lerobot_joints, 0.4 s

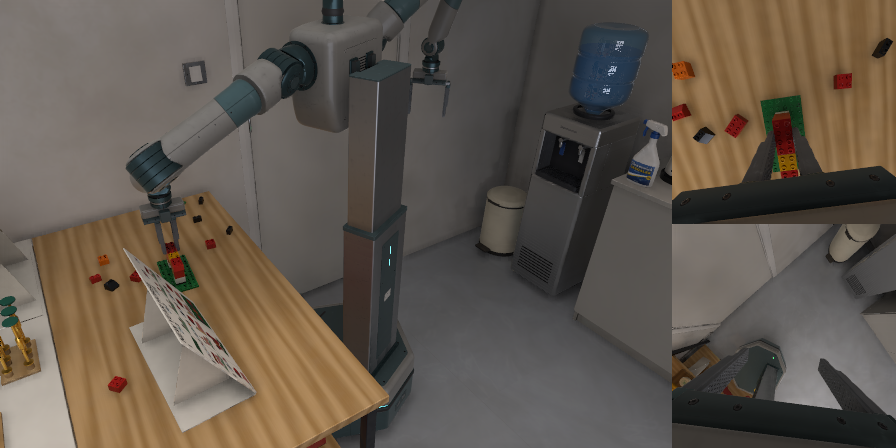R joints 35 145 -119 141 66 -17 73, -43 -538 326, 0 0 -100, -95 -31 0, 128. L joints 17 74 -55 113 -122 64 11, 375 474 89, 0 1 -100, -49 -87 -1, 30. Torso joints 930. Base. Camera -821 1315 1030, 46 -71 -53, -84 -55 0
{"right_j1.pos": 35.1, "right_j2.pos": 144.8, "right_j3.pos": -118.7, "right_j4.pos": 141.5, "right_j5.pos": 66.2, "right_j6.pos": -17.5, "right_j7.pos": 72.8, "right_grip.pos": 100, "left_j1.pos": 17.3, "left_j2.pos": 73.5, "left_j3.pos": -55.4, "left_j4.pos": 112.5, "left_j5.pos": -122.1, "left_j6.pos": 64.2, "left_j7.pos": 11.4, "left_grip.pos": 24, "t1.pos": 930.5, "forward.pos": 0.0, "left.pos": 0.0, "turn_left.pos": 0.0}

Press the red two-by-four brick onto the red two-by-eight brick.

{"right_j1.pos": 35.2, "right_j2.pos": 144.8, "right_j3.pos": -118.7, "right_j4.pos": 141.5, "right_j5.pos": 66.2, "right_j6.pos": -17.5, "right_j7.pos": 72.8, "right_grip.pos": 100, "left_j1.pos": 17.2, "left_j2.pos": 73.5, "left_j3.pos": -55.4, "left_j4.pos": 112.5, "left_j5.pos": -122.2, "left_j6.pos": 64.2, "left_j7.pos": 11.4, "left_grip.pos": 34, "t1.pos": 930.7, "forward.pos": -0.2, "left.pos": 0.1, "turn_left.pos": 0.0}
